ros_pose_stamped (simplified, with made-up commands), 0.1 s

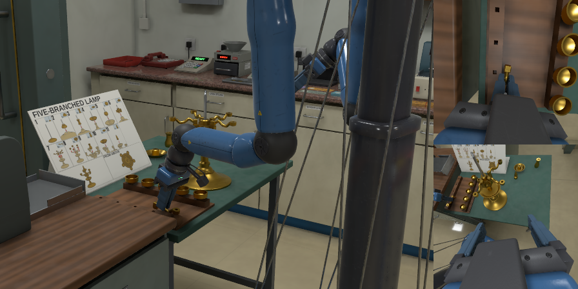R 384 -301 323, 58 40 -71, 56 -83 0, 94. L 417 221 46, 35 7 -94, 16 -99 -1, 9. Base. Camera -761 1186 673, 68 -68 -28, -70 -71 2
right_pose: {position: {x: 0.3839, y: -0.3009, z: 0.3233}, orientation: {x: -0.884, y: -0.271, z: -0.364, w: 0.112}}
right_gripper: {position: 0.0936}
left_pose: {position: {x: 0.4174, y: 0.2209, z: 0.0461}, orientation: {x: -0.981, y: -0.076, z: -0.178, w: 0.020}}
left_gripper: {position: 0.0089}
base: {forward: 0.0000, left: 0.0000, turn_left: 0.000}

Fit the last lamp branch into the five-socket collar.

left_pose: {position: {x: 0.4175, y: 0.2209, z: 0.0479}, orientation: {x: -0.981, y: -0.076, z: -0.178, w: 0.020}}
left_gripper: {position: 0.0002}
base: {forward: 0.0000, left: -0.0001, turn_left: 0.000}
